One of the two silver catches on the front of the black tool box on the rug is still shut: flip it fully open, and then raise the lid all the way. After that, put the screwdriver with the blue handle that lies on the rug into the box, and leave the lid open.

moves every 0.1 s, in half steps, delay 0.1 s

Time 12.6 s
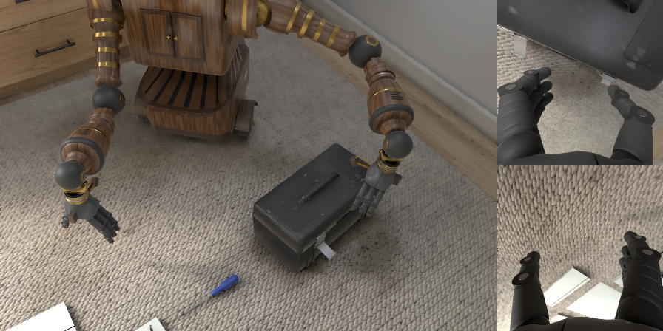C548 R389809470500600500598500480126t500425645i523574647m500574647r477574647e397763555 L595799494485599504546503589089t500554645i523448647m500448647r477448647e591728575

L503520498
L506538498498502501500
L504546499
L504542499
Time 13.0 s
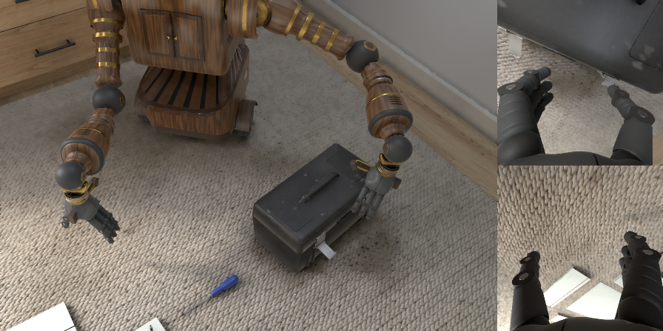C548 R389809470500600500598500480126t500425645i523574647m500574647r477574647e397763555 L596804494485599504546504588089t500554645i523448647m500448647r477448647e590732575

L502536499
L502528499
L503522498
L507528496
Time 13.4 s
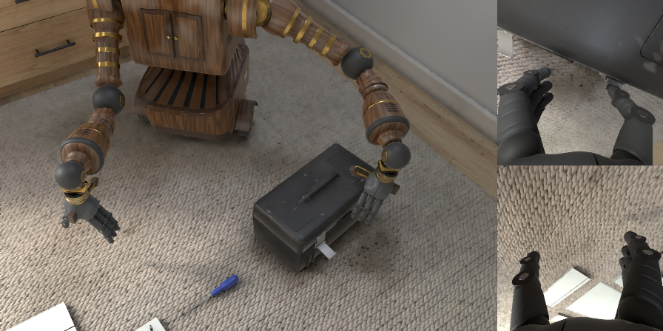C548 R389809470500600500598500480126t500425645i523574647m500574647r477574647e397763555 L596809494485599504547503588089t500554645i523448647m500448647r477448647e587739574

L511528491
L512526485
L515526483
L517524482
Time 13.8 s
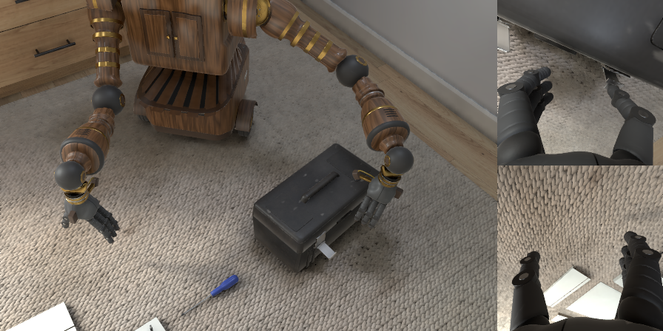C548 R389809470500600500598500480126t500425645i523574647m500574647r477574647e397763555 L599810491486599505547502588088t500554645i523448647m500448647r477448647e584743570

L517518482
L514508486
L502490499
L488476515
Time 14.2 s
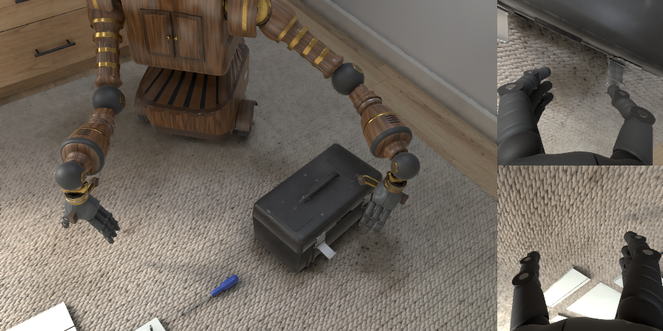C548 R389809470500600500598500480126t500425645i523574647m500574647r477574647e397763555 L602812488485599504547503588089t500554645i523448647m500448647r477448647e580746565

L478486524
L473506528
L482526517
L497538502
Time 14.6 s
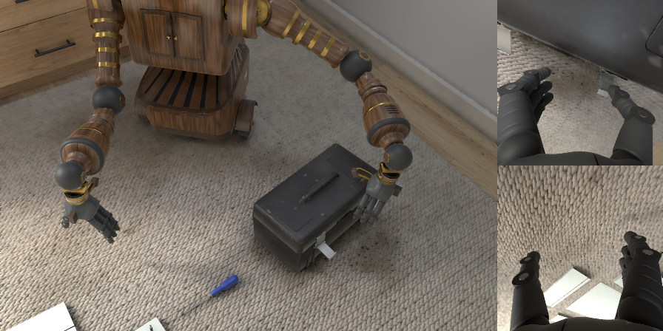C548 R389809470500600500598500480126t500425645i523574647m500574647r477574647e397763555 L597810493486599503547504588089t500554645i523448647m500448647r477448647e586740573

L508544490
R502502499 L513538484
L513536487
R502502496 L509534492t500499500
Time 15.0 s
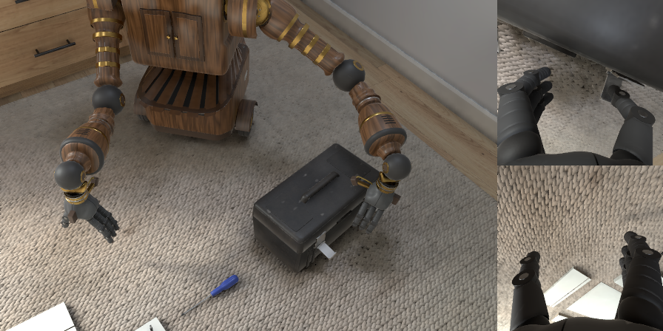C548 R389809470500600500598500480126t500425645i523574647m500574647r477574647e396763555 L598819491485599504547504588089t500554645i523448647m500448647r477448647e582747570

L508530494
L505526497
L503518498
hold
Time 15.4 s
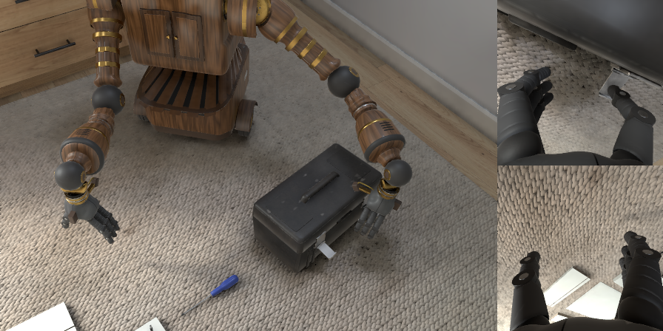C548 R389809470500600500598500480126t500425645i523574647m500574647r477574647e397762555 L600823490485599504546503589089t500554645i523448647m500448647r477448647e578750566

hold
L497516499
L499512498t500496501i500503500m500503500r500503500
L503500493t500489501i500511500m500511500r500511500
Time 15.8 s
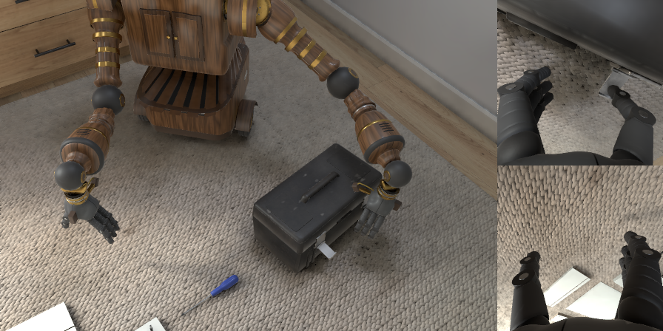C548 R389809470500600500598500480126t500425645i523574647m500574647r477574647e397762555 L600823490486599505546502589089t500554645i523448647m500448647r477448647e577751565

L512484490t500493501i500502500m500502500r500502500
L535466491499508498500t500484499i500506500m500506500r500506500
L562458500504516492500t500475496i500511499m500511499r500511499
L587464512508524487500t500504500i500502500m500502500r500502500
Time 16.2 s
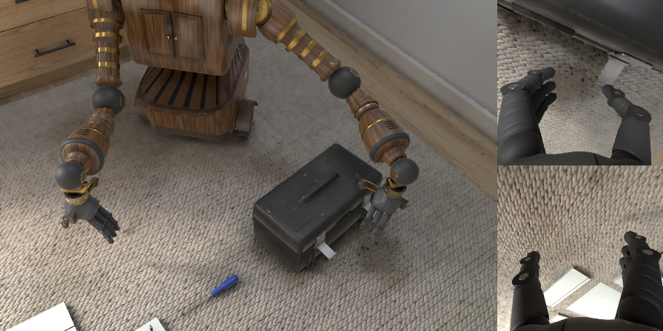C548 R389809470500600500598500480126t500425645i523574647m500574647r477574647e397763555 L605818489487599506550502586070t500542645i523455647m500455647r477455647e578749563

L604472523512532482500t500505500i500502500m500502500r500502500
L593480525515540478500
L568486523516548477500
L529494515516554480500
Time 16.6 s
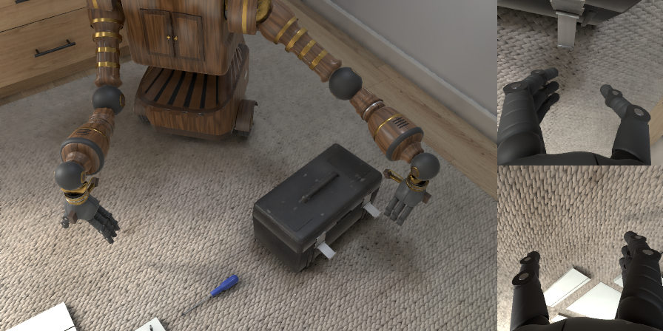C548 R389809470500600500598500480126t500425645i523574647m500574647r477574647e397763555 L626812494503599516571486569066t500542645i523459647m500459647r477459647e576743555

L486502504512556482500
L446510495509554485500
L417514487507552488500
L396518480504550492500
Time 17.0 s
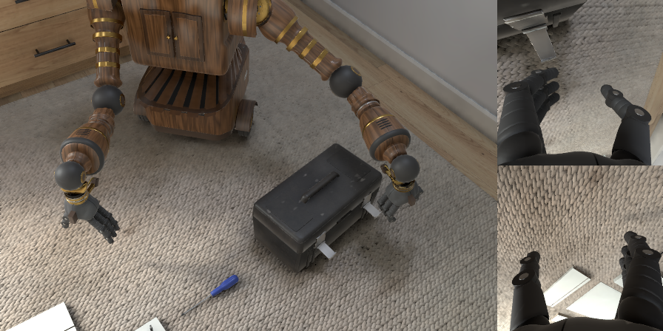C548 R389809470500600500598500480126t500425645i523574647m500574647r477574647e397763555 L620812495524595519590471533066t500543645i523459647m500459647r477459647e578747563

L383518472503548493500
L379516465501546494500
L378514461501544497500
L374514458501542497500
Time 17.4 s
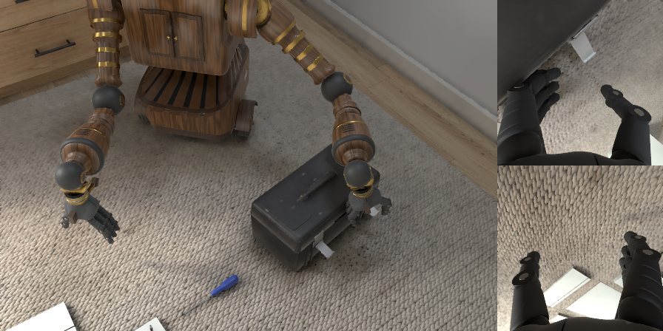C548 R389809470500600500598500480126t500425645i523574647m500574647r477574647e397763555 L595814488534593510594466498066t500543645i523463647m500459647r477459647e573757568

L378510456499540496500i500495499
L380508452498540497500i500494499
L382508448498540497500i500493499
L387502441498540497500
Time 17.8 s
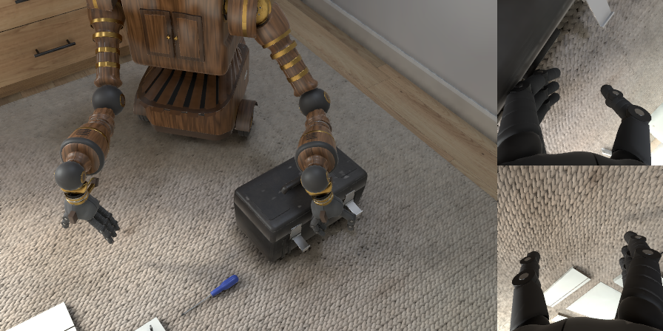C548 R389809470500600500598500480126t500425645i523574647m500574647r477574647e397763555 L568816477538592498588463469066t500543645i523461647m500459647r477459647e557770564

L389496434496540498500i500495499
L393494432495542496500
L393494429495542496500
L401488422496540498500
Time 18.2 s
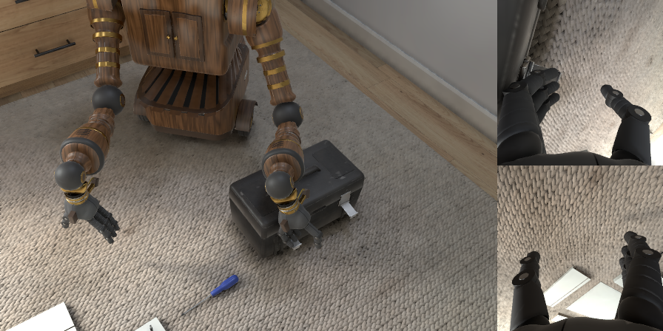C548 R389809470500600500598500480126t500425645i523574647m500574647r477574647e397763555 L544815463537591484573460444066t500543645i523458646m500459647r477459647e536778557

L409480414496542498500i500498500
L418476408493542497500i500502501
L424474406494542499500
L435466401494542499500
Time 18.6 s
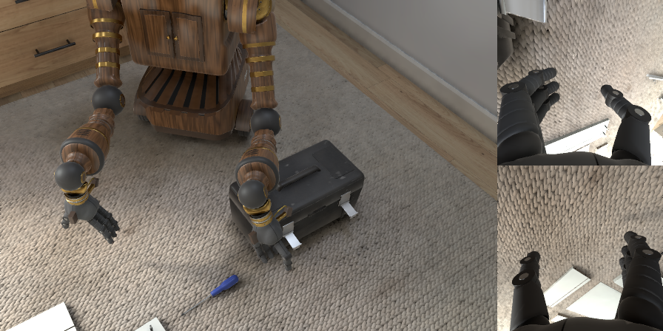C548 R389809470500600500598500480126t500425645i523574647m500574647r477574647e397763555 L525810443532590470551457425066t500543645i523457646m500459647r477459647e518776546

L448462395494540499500i500502500
L461466404498534501500i500501500
L474470417502528503500
L479478428503522505500
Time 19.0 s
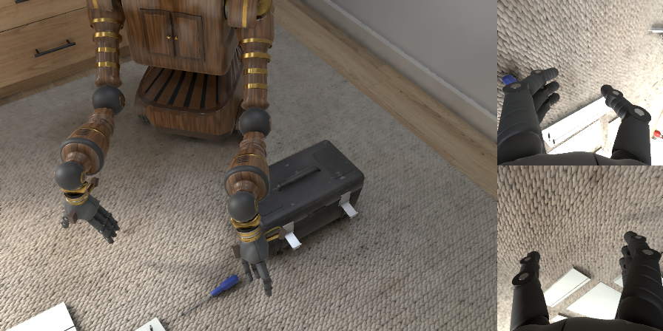C548 R389809470500600500598500480126t500425645i523574647m500574647r477574647e396763555 L514802422522589461528456415066t500543645i523459647m500459647r477459647e510763531

L471514471512506511500
L459558525524486518500
L453582560527476518500
R502502499 L453582574523472516500
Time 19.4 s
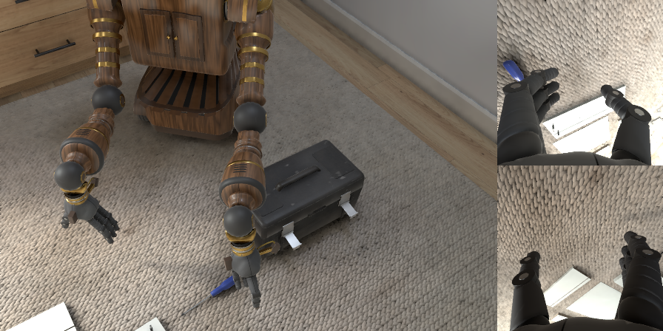C548 R389809470500600500598500480126t500425645i523574647m500574647r477574647e396763555 L505808420513595473532470410066t500543645i523459647m500459647r477459647e506749521

L455582580520474513500
L454578579518476512500
L457568569515478512500
L464558558514482510500
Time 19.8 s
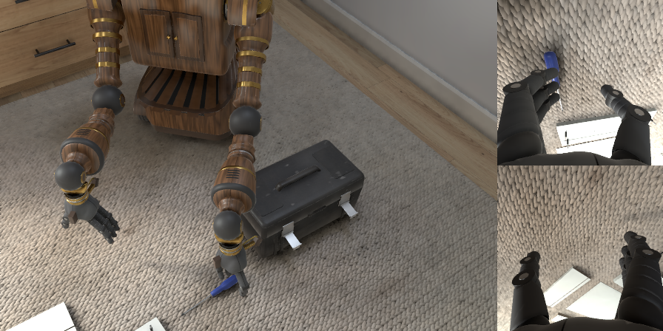C548 R389809470500600500598500480126t500425645i523574647m500574647r477574647e397762555 L495826438507599489552487415066t500543645i523459647m500459647r477459647e502758527

L474542541509486506500
L483530528506490506500
L491518515
hold
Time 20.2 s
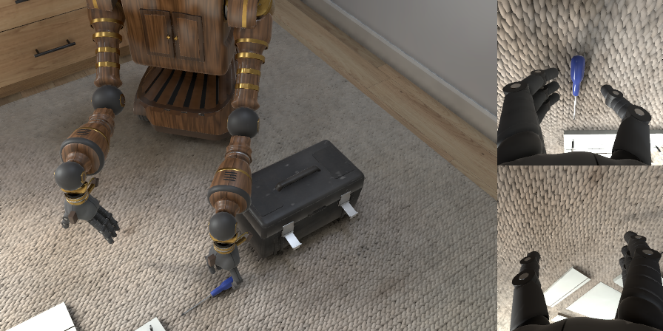C548 R389809470500600500598500480126t500425645i523574647m500574647r477574647e397762555 L490834447502600496560495420066t500543645i523459647m500459647r477459647e501764532

hold
hold
L499502498
R502502499 L502502499
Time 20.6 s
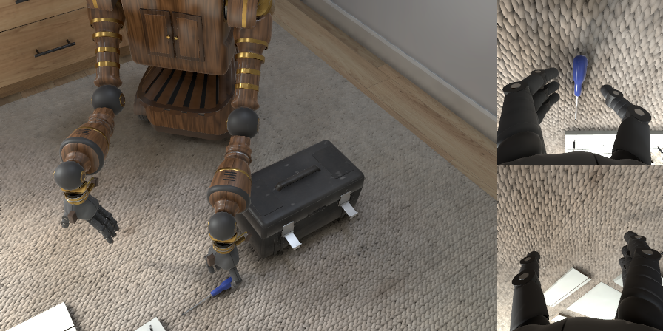C548 R389809470500600500598500480126t500425645i523574647m500574647r477574647e396762555 L489834447502600496560496420066t500543645i523459647m500459647r477459647e501764533

L503508498t500495500i500505500m500505500r500505500
L503522498502500503500
L502532499503500505500t500495500i500505500m500505500r500505500
L502536499503502505500t500495500i500505500m500505500r500505500
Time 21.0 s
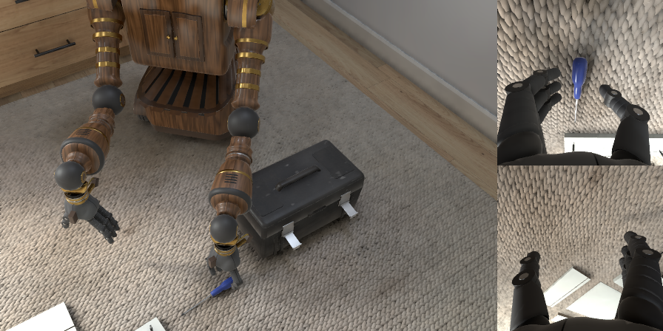C548 R389809470500600500598500480126t500425645i523574647m500574647r477574647e397762555 L490837447501600497560497420059t500539645i523463647m500463647r477463647e501763532

R500502500 L503538498502502506500t500495500i500505500m500505500r500505500
R499502498 L501536497502500506500t500495500i500505500m500505500r500505500
L501530497t500495500i500505500m500505500r500505500
L501518497t500495500i500505500m500505500r500505500
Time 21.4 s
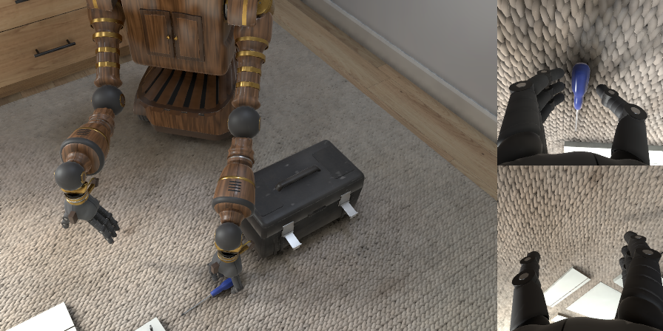C548 R389809469500600500598500480126t500425645i523574647m500574647r477574647e397762555 L490844447497600499560501420049t500534645i523468647m500468647r477468647e501758528

L501510497t500495500i500505500m500506500r500506500
L499506496t500495500i500505500m500506500r500506500
L499506496t500495500i500505500m500506500r500506500
L499508496t500495500i500505500m500506500r500506500
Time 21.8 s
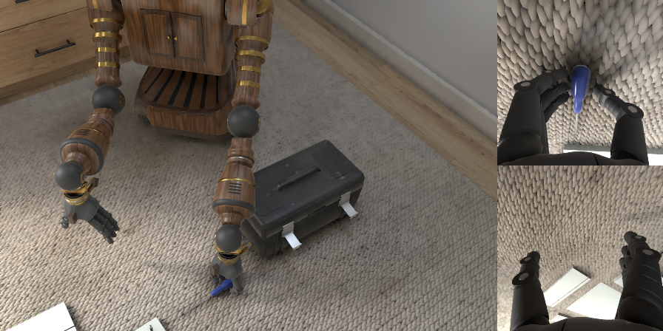C548 R389809469500600500598500480126t500425645i523574647m500574647r477574647e396762555 L490846447497600499560501420037t500529645i523474647m500475647r477475647e501756526

L501506497t500495500i500505500m500506500r500506500
L499504496t500495500i500505500m500506500r500506500
R500502500 Lt500495500i500505500m500506500r500506500
R500502500 Lt500495500i500505500m500503500r500506500
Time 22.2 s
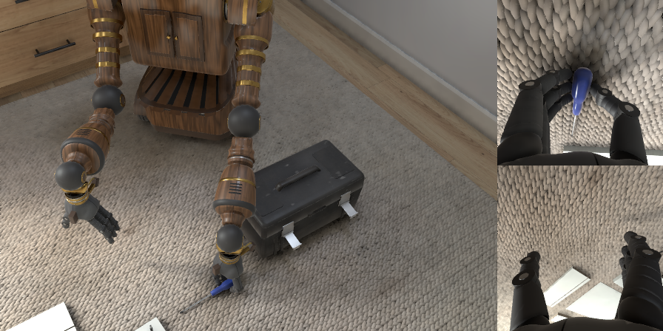C548 R389809470500600500598500480126t500425645i523574647m500574647r477574647e397763555 L491847447497600499560501420026t500524645i523479647m500481647r477482647e501756526

Lt500501500i500505500m500501499r500506500
R497502499 Lt500501500i500505500r500501500
Lt500497499i500501500m500503499r500502499
L499504496t500488497i500502499m500506499r500504498
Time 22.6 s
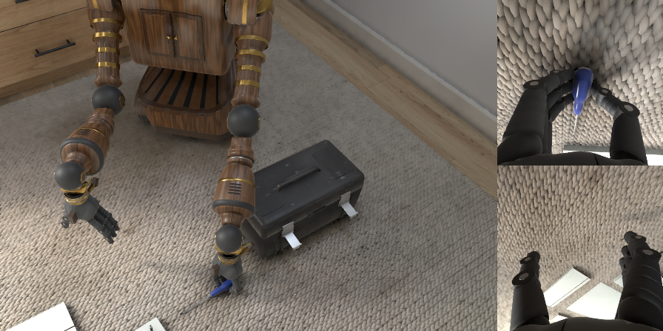C548 R389809470500600500598500480126t500425645i523574647m500574647r477574647e396763555 L490846447497600499559501420026t500525645i523484647m500482647r477485647e501755525

L499504496t500482494i500505498m500509498r500508497
R503502498 L501504497t500481493i500508497m500510497r500509497
R502502499 Lr500510496
L501490494m500511496
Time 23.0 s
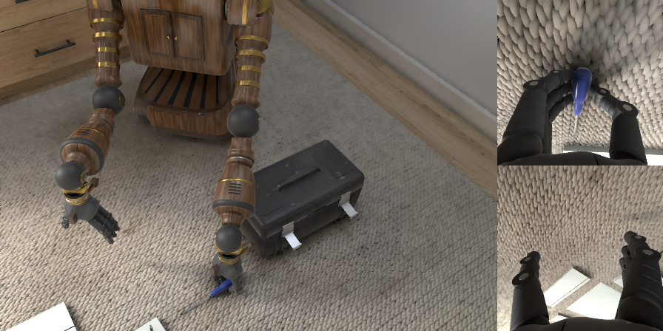C548 R389809469500600500598500480126t500425645i523574647m500574647r477574647e397762555 L490847447497600499560501420022t500521645i523484647m500482647r477485647e501756526

L499472496
L494456499
L489448505501500502500
R502502499 L468460516
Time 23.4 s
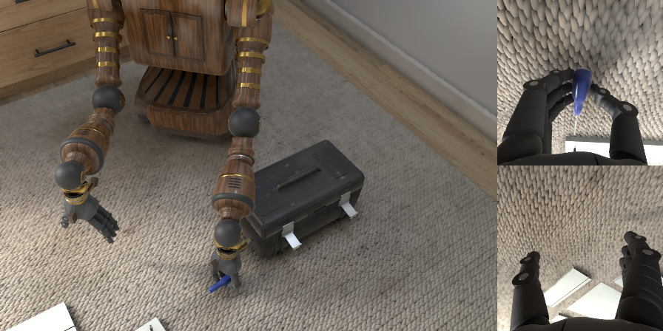C548 R389809470500600500598500480126t500425645i523574647m500574647r477574647e396763555 L489839447497600499559501420021t500521645i523484647m500483647r477486647e502761530

L443482533
R500502500 L425498542503500501500
L419502544
L417504545501500502500
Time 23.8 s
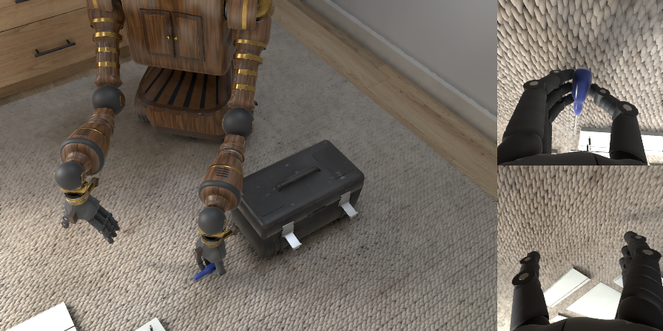C548 R389809470500600500598500480126t500425645i523574647m500574647r477574647e397762555 L476834455496600500559503420021t500521645i523484647m500483647r477486647e497768537

L418506547
L422506545503500501500
L424506541504500502500
L442516531
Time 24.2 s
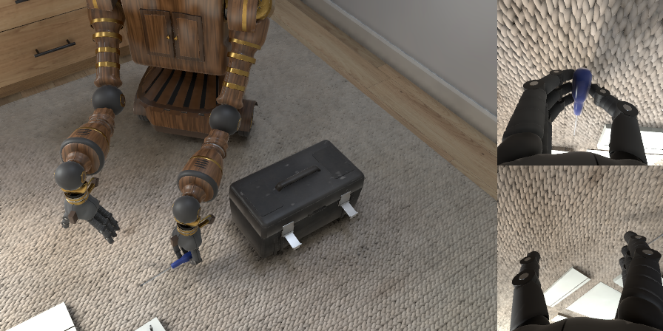C548 R389809470500600500598500480126t500425645i523574647m500574647r477574647e397763555 L458835465495600502560504420021t500521645i523484647m500483647r477486647e486773546

R499502498 L466532520
L484540508
L495540503
R500502500 L499534498
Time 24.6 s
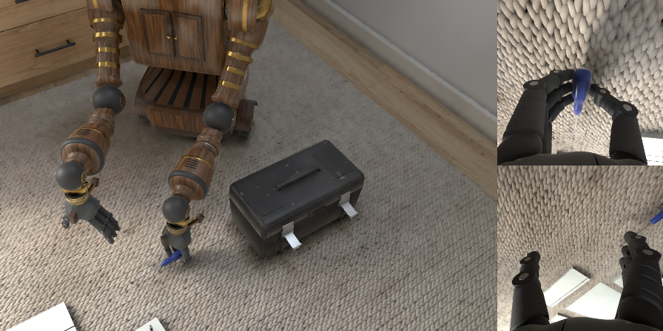C548 R390809470500600500598500480126t500425645i523574647m500574647r477574647e397762555 L452842469494600502560505420021t500521645i523484647m500483647r477486647e482773549

L498528497
R497502499 L496514498
Li500509497
hold
